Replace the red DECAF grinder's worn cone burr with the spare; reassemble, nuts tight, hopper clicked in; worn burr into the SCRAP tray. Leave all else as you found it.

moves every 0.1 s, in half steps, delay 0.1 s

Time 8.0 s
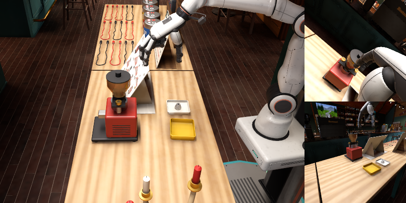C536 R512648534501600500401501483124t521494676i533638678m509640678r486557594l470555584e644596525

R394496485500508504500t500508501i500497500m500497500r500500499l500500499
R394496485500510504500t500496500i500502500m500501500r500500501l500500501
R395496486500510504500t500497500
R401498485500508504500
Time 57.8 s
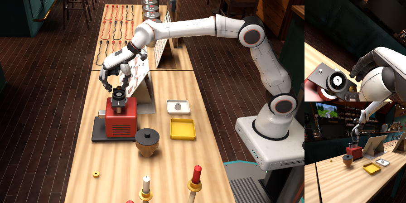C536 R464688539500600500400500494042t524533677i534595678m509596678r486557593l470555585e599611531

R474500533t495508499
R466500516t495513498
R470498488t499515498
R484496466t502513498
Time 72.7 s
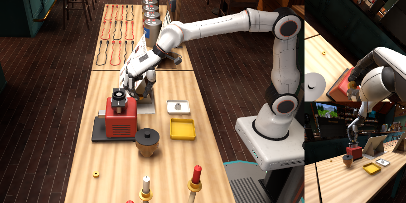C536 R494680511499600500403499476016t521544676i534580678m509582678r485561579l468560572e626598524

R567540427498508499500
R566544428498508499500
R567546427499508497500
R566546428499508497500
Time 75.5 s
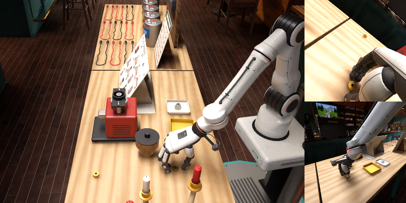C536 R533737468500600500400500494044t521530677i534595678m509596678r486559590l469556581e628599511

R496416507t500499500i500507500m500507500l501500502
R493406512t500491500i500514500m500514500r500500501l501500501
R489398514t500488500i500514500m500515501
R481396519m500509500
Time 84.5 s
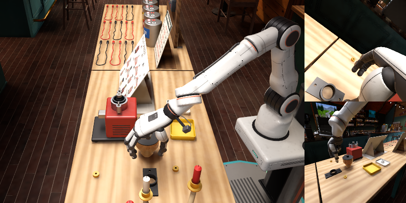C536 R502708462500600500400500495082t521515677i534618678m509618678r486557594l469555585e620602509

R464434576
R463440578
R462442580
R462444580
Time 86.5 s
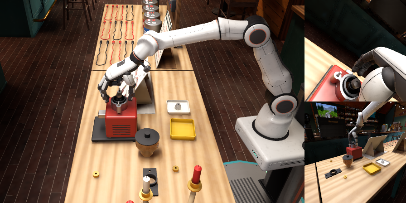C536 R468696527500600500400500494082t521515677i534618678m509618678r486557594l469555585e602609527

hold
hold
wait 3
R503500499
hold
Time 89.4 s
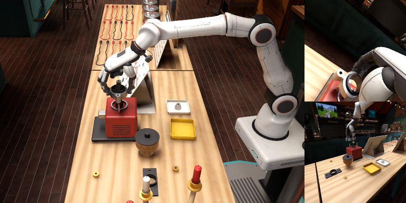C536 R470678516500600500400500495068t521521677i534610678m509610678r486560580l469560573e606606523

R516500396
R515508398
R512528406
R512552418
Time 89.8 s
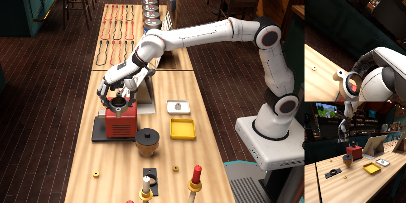C536 R472679494500600501400500495068t521521677i534610678m509610678r486560580l469560573e607606517

R510568428
R509576433
R509578437
R510580443497500501500
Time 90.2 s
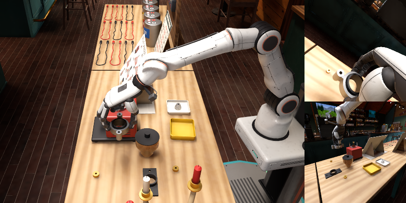C536 R474694476500600501400500495068t521521677i534610678m509610678r486560580l469560573e605608511

R509584449
R507586452
R507590455
R507590455
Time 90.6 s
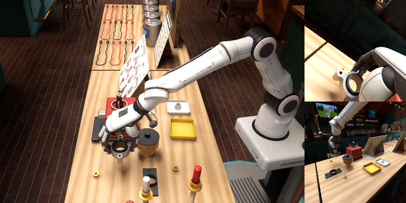C536 R476713464500600500400500495068t521521677i534610678m509610678r486560580l469560573e599613505

R505584465
R504570479
R503554492t504533493r499501499
R503534499
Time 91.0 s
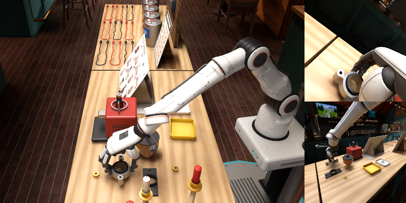C536 R477732456501600500400501495068t521521677i534610678m509610678r486560580l469560573e593619500

R501518503t502517498i499492499m500493498
R501506503t499500500i500499500m500499500r501499500
Rt499499500i500501500m500501500
Rt499498500i500501500m500502500
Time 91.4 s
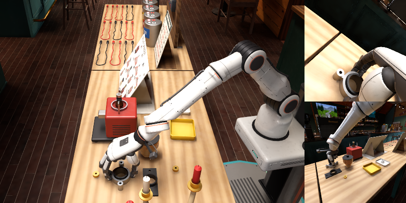C536 R477738456500600500400500495069t522520677i534611678m509611678r486561580l469560573e591621499

Rt499499500i500502500m500502500
Rt499498500i500503500m500503500
Rt500495500i500506500m500505500r499499505l501497503
Rt500496500m500505500l500498504
Rr500496506l501497508
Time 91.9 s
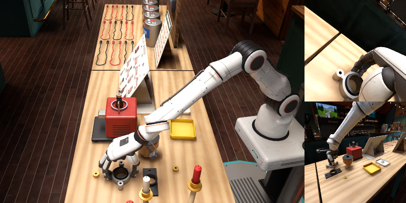C536 R477738456500600500400500495077t521517677i534615678m509615678r486559581l469559573e591621499

Rt501500500r500499508l500499505
hold
R502498504r500501505l500500502
Rr500500503l501500502
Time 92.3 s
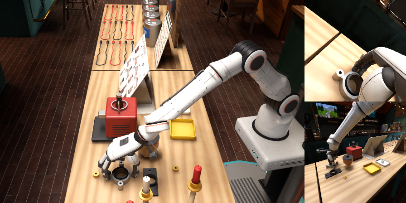C536 R477738456500600500400500495082t521514677i534618678m509618678r486557590l469556580e591621499

R501498503l501500502
Rl501500502
Rr500500501l500500502
R502494501l500499502
R502474501
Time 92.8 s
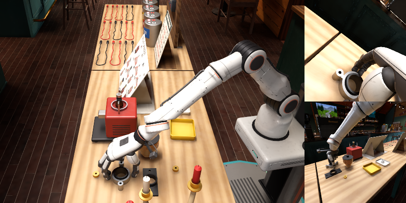C536 R477738456500600500400500495082t522515677i534618678m509618678r486557593l470556583e591621499

R502452501
R502442501
R503452502
R502472501
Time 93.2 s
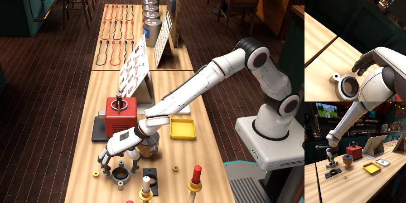C536 R477730456500600500400500495082t522515677i534618678m509618678r486557594l469555585e594618500

hold
hold
hold
hold
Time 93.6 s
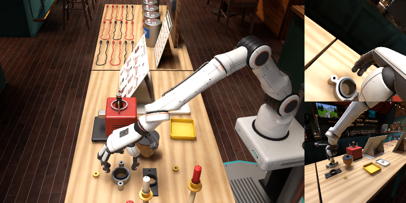C536 R477727456500600500400500495082t522515677i534618678m509618678r486557594l469555585e595617500

Rt500497501i499505501m499493498
Rt500488501i495515501m498474485
Rt500478500i492524500m499448455
Rt500475498i491522498m500453443
Rt500482498i492515497m502474447
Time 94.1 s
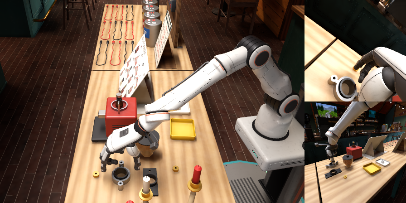C536 R477727456500600500400500495088t521498678i528639679m507576648r486557594l469555585e595617500

Rt500491498
Rm501499488
Rm500500496
R502494504t500503501i500497501
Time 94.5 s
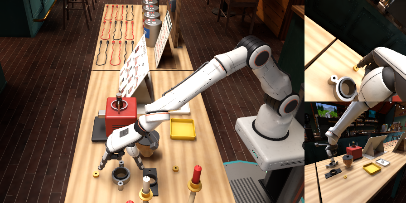C536 R477727456500600500400500495099t521485675i522647677m509562607r486557594l469555585e595617500

R501472510500498500500t500509501i500491501
R498448518t500511501i500488501
R498428525500496500500t500512500i500489500
R499422532t500511500i500488500
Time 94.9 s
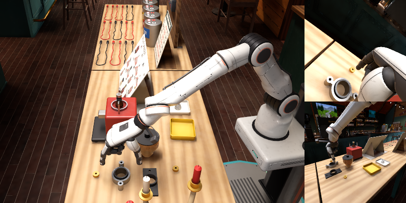C536 R476720458500600500400500493083t521495677i522636678m509562606r486557594l469555585e597615502

R497416538500496500500t500512500i500488500
R497420543500494500500t500513500i500488500
R495430553501492498500t500512500i500488500
R493438564501488498500t500511500i500488500
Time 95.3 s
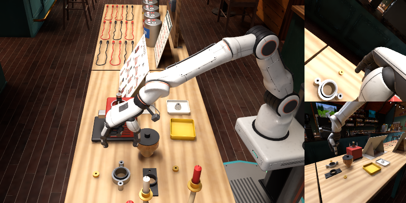C536 R475703467499600500401499489061t521510677i522621678m509562606r486557594l469555585e602610507

R492444568500488500500t500510500i500488500
R495448572498490499500t500510500i500488500
R494448574500490500500t500510500i500490500
R493448576500488500500t500510500i500495500
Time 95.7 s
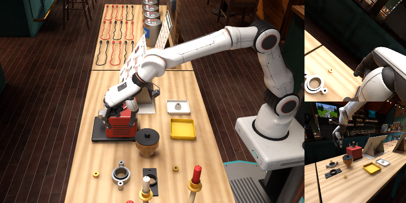C536 R474691482500600500402500481041t521522677i522606678m509562605r486557594l469555585e605607514

R494450574501488498500t500501500i500497500
R491454577501488498500t501509499i501487498m500500497r500500497l501500498
R492466580500488500500t500502500i499498500m500500501r499500500l501500500
R492478585500488500500t500508499i500494499m500500499r500500499l501500500
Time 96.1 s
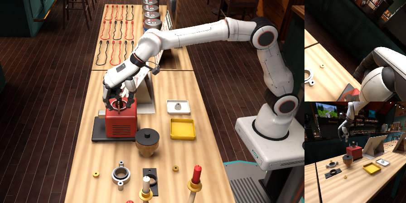C536 R471681498500600500404500471028t522530676i523597677m509562604r486557593l470555584e605607520

R492488587500488500500t500500501i499506501m500500502r500500501l500500501
R491494586501486498500r500500501
R491498586501486498500
R493502578500488500500t500499500
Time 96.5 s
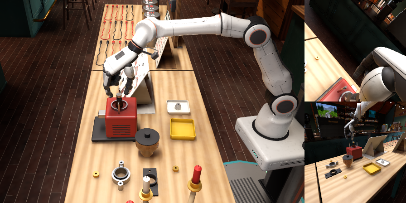C536 R469678517500600500408500461028t522532677i522601678m509562605r486557594l470555584e602609526

R495512556500492500500
R498526529
R501540510
R502542501500500500500
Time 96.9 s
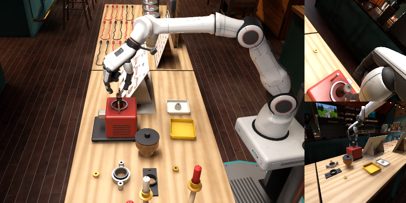C536 R468683527500600500410500457029t522532677i522601678m509562606r486557594l470555584e598611531

R501524498
R503506499
hold
hold
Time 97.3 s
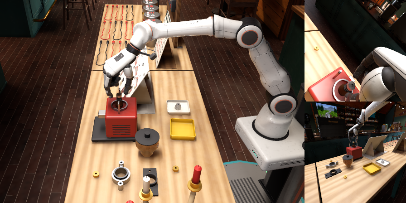C536 R468687527500600500410500457029t522532677i522601678m509562606r486557594l470555584e598612531

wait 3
R501498498
hold
hold
R503498499
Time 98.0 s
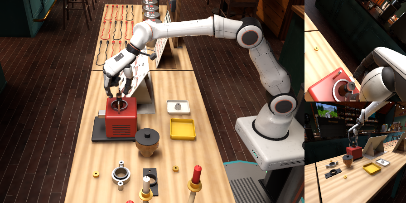C536 R468687527500600500410500457029t522532677i522601678m509562606r486557594l470555584e598612531

hold
R493498496
R479500489
R469502492
R469500509
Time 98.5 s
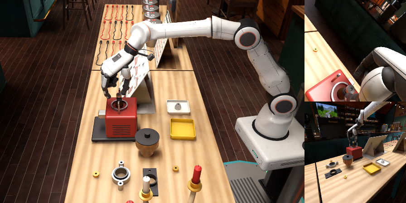C536 R465688526501600500410500457031t522529677i522601678m509562606r486557594l470555584e596613531

R468498510t499506499
R463498498t498510499
R469498478t500511499
R484498462t503510499
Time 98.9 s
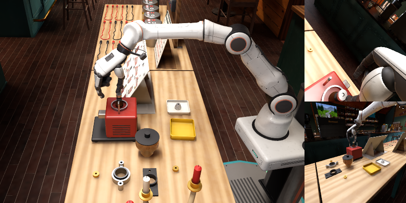C536 R457688527501600500410501457032t518528677i522601678m509562606r486557594l470555584e588620532

R507496459t504507499
R525496468t504502500
R535496486t502499500
R538498503t500495501
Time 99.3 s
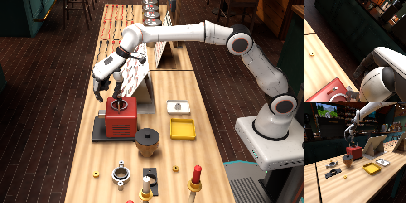C536 R459688519500600500410500457022t522538676i522601678m509562606r486557594l470555584e589619529

R532500520t499492501
R520500536t498488502
R501500543t494487502
R481500542t491488501
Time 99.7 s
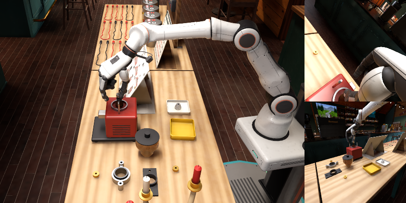C536 R464687522500600499410500457025t530536676i522601678m509562606r486557594l470555584e595614529

R466500528t487494500
R460500503t488505499
R470500481t494508499
R485498464t499508499
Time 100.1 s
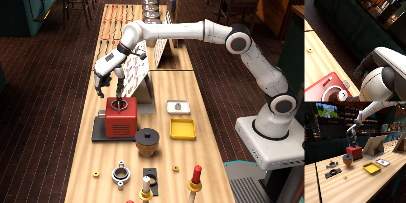C536 R457688526501600500410501457036t516525677i522601678m509562606r486557594l470555584e588619532

R506496461t502507500
R525498468t506505500
R537498483t509501501
R542498501t509495501
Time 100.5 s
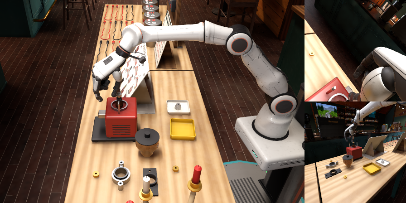C536 R459687520500600500410500456020t514540675i522601678m509562606r486557594l470555584e588619529

R535502520t507490502
R521502537t503485503
R501500543t497486502
R480500539t493489501
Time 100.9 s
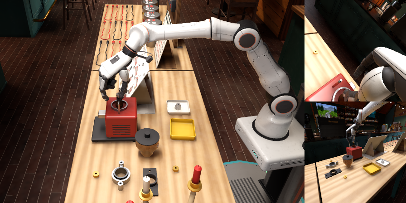C536 R464687523500600500410500457027t531534677i522601678m509562606r486557594l470555584e595614530

R465500525t490495500
R461500502t490504499
R470498481t493510499
R485496464t498512499
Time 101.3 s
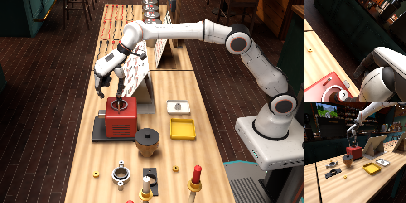C536 R457688526501600500410501457040t518520677i522601678m509562606r486557594l470555584e588619532

R504496460t502512499
R524498466t507510500
R538500481t509503501
R542500501t509497502
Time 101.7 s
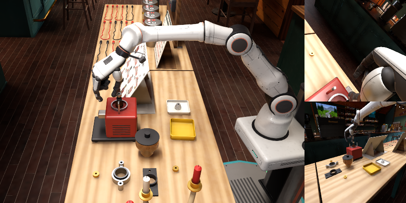C536 R459687519500600500410500456020t516540675i522601678m509562606r486557594l470555584e588619529

R535502520t506492502
R520500536t502488502
R499500542t497487501
R480502539t492489501
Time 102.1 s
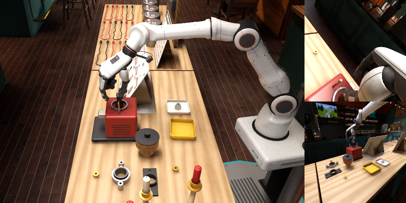C536 R464687522500600500410500457024t532536677i522601678m509562606r486557594l470555584e595614530

R467500526t489493500
R461498506t489503500
R468498482t491511499
R482498465t496513499
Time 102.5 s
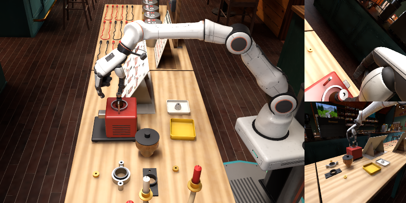C536 R458688527501600500410501457041t519520677i522601678m509562606r486557594l470555584e589619532

R502498459t500514499
R523498463t506511499
R537498479t509504500
R542500501t509497501
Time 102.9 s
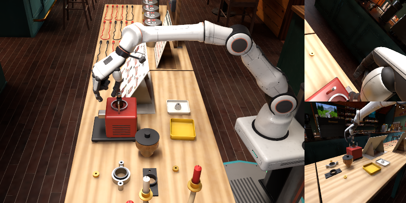C536 R459687519500600500410500456020t515541675i522601678m509562606r486557594l470555584e588619529

R534500521t506492502
R520502539t502489502
R501500543t497487502
R482502540t492488502
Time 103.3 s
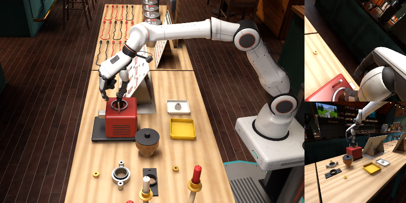C536 R464687522500600500410500457022t531538676i522601678m509562606r486557594l470555584e594614529

R466502528t489491501
R459500509
R466498483t489511498
R483498463t495513498
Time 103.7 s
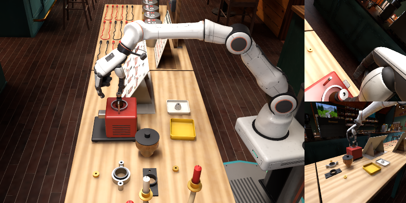C536 R458688527501600500410501457041t520519677i522601678m509562606r486557594l470555584e589619532

R505496458t499514499
R524496466t505511500
R536498480t508505501
R542502501t509497501
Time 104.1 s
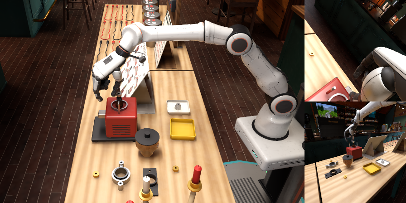C536 R458687520500600500410500456019t513541675i522601678m509562606r486557594l470555584e588619529

R535502520t507492502
R519502538t503487502
R516502543t498487502
R524502537t494488501
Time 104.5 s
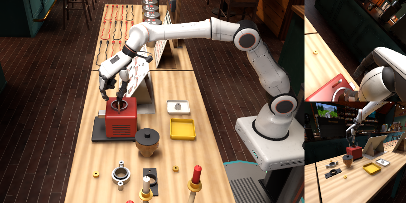C536 R464687522500600500410500457023t531537676i522601678m509562606r486557594l470555584e594614529

R524498525t491493501
R516496508t496499500
R506498502t498503500
hold
